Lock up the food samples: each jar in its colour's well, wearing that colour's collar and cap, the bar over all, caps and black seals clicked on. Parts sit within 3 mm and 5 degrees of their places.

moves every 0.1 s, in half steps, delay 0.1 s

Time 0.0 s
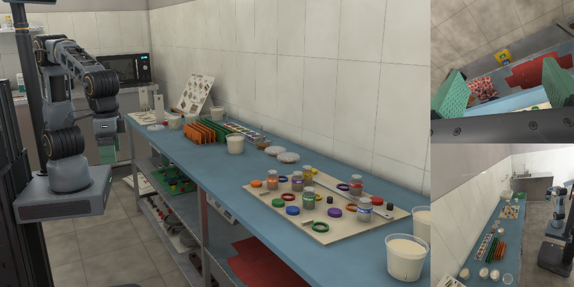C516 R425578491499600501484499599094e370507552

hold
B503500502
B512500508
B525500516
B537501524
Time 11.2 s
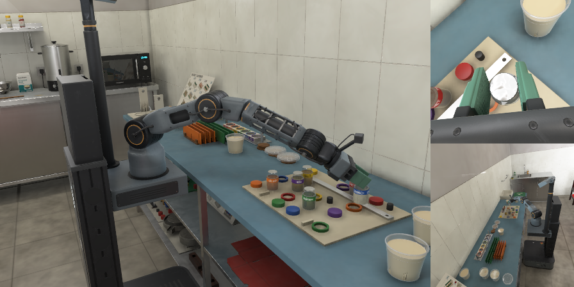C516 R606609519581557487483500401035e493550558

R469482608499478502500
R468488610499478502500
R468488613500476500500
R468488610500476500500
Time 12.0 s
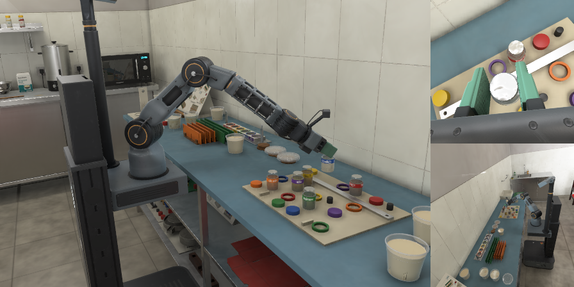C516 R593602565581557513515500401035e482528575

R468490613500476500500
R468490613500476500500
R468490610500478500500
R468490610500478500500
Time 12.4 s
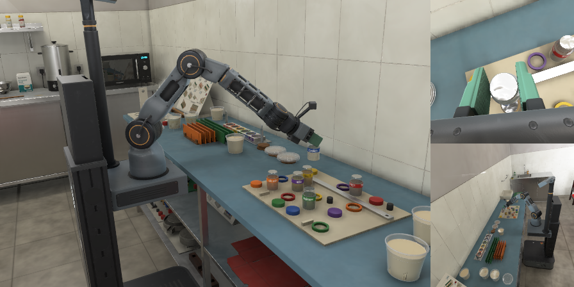C516 R587600585578557524530500405035e477523582

R468490610502476501500
R468490610502476501500
R468492610500478500500
R467492612500478500500
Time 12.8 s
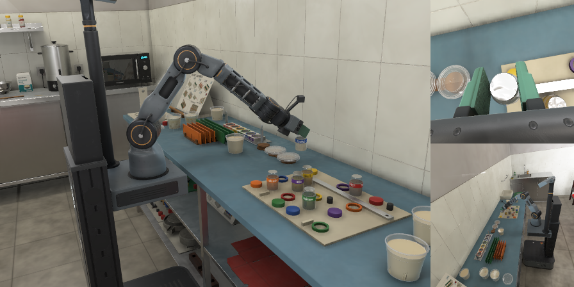C516 R580598609573557537545500411035e473520589

R467494609500476500500
R468492610500476500500
R468494610500478500500
R467494609500478500500
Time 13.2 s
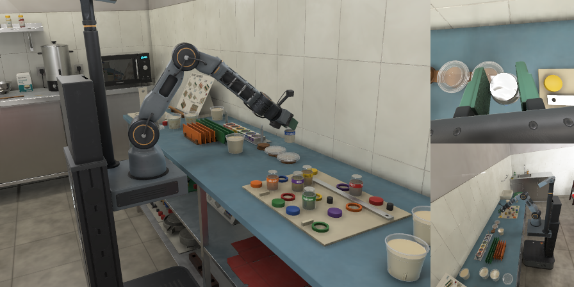C516 R573597632566558548559500419035e471519596

R467494609500478500500
R467496609502478501500
R467498609502478501500
R467498609501476498500
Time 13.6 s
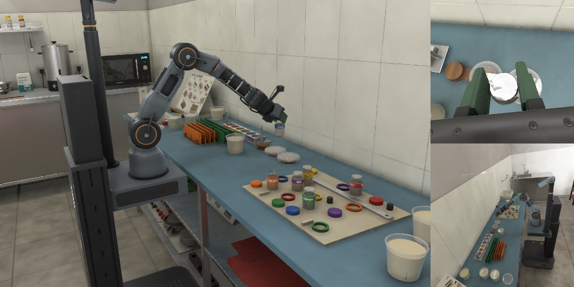C516 R565596656557558558571500430035e470520603

R467498609501476498500
R467500609500478500500
R467500609500478500500
R467502609500478500500
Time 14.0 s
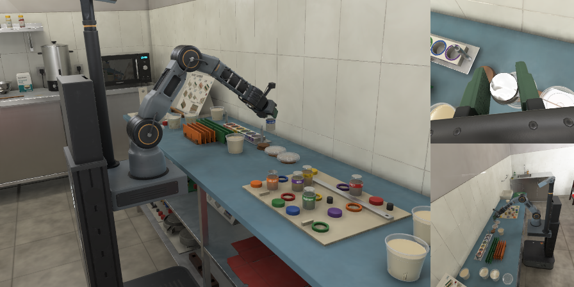C516 R557596682546557568583500444035e471524611

R467502609500478500500
R467502609500478500500
R465502607502478501500
R466502606503478500500
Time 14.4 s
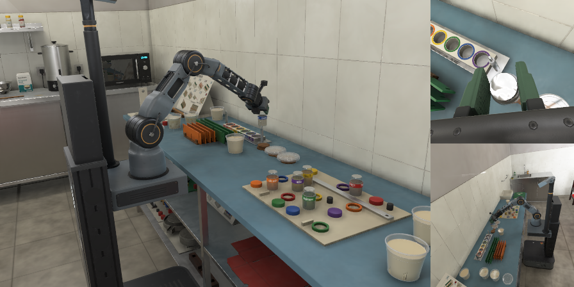C516 R551597702535558574590500457035e473530621

R468502607501476498500
R467504609500476500500
R466510606500478500500
R471532594501482498500
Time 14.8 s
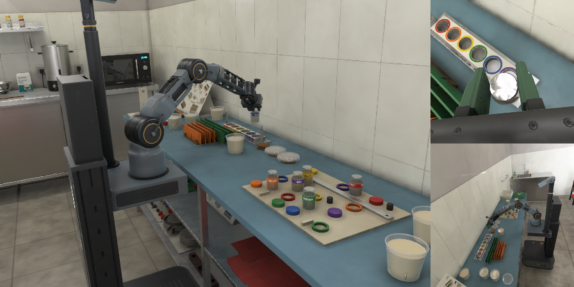C516 R543598725522558579596500473035e475541632

R476554580503484500500
R485568553502488501500
R493568526
R499552507
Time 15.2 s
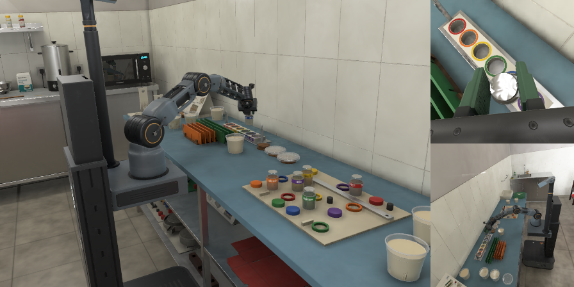C516 R539610740514558581599500483035e478555640

R502532501
R503512500
R501504498
hold
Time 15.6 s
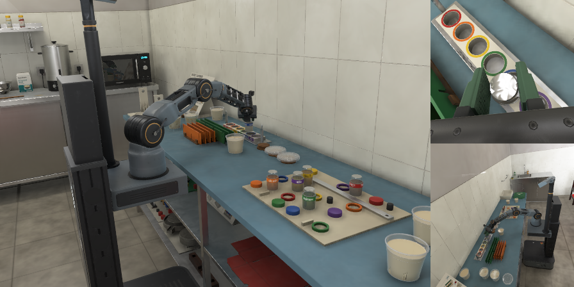C516 R539616741514557581599500483035e478557641

hold
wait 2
R506504508
R511512518
R513522519
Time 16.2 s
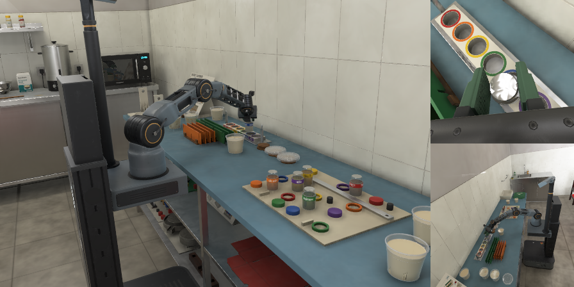C516 R540616742514557581599500483035e479561642

R510526516
R506528508
R502528504
R502524501
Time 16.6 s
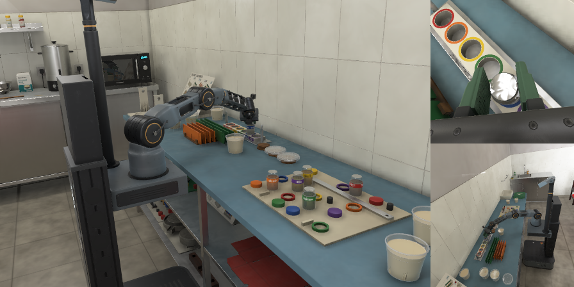C516 R541622744514557581599500483035e480568644

R500520500
R500512500
hold
hold
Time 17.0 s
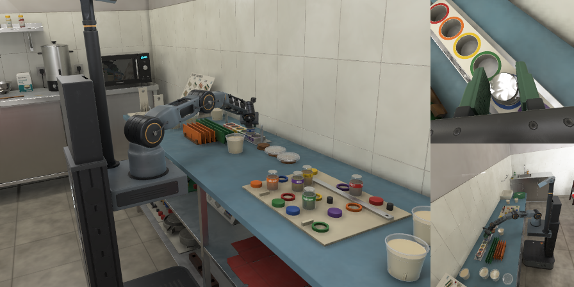C516 R541625745514557581599500483035e480570644

R500504500500500500510
R500504500500500500508
hold
hold
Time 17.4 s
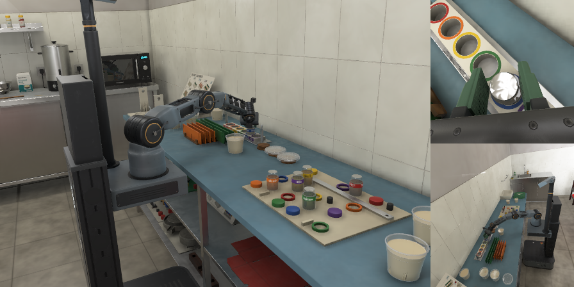C516 R541626745514557581599500483045e481571644

R498492499
R500480500
R502462491498496499500
R503448476497492500500
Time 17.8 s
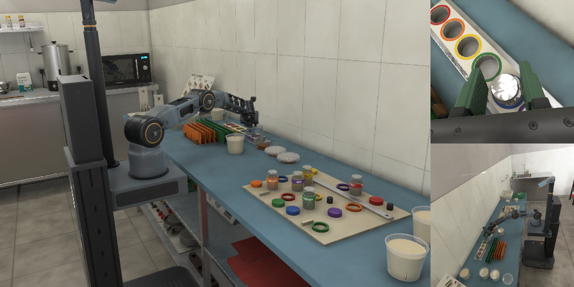C516 R541620743513558581599500485043e480568643

R505450449494486500500
R507462422492478501500
R510474403490470502500
R512482394489468501500
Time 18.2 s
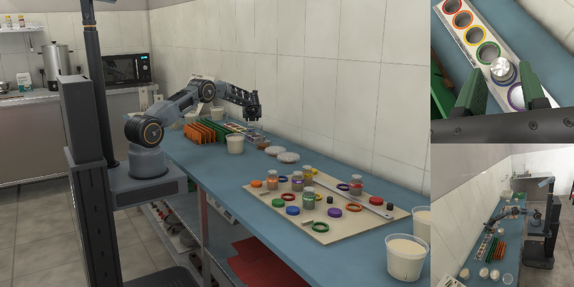C516 R543613729501561579600500499043e483555636

R511488393489468498500
R511492393489468498500
R512492391489468498500
R511494390489466498500
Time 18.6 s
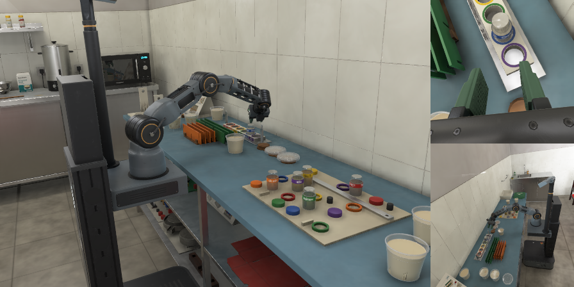C516 R545610707485567572598499521043e487549626

R511494390489466498500
R511496390489468498500
R512496391489468498500
R511496390488466495500
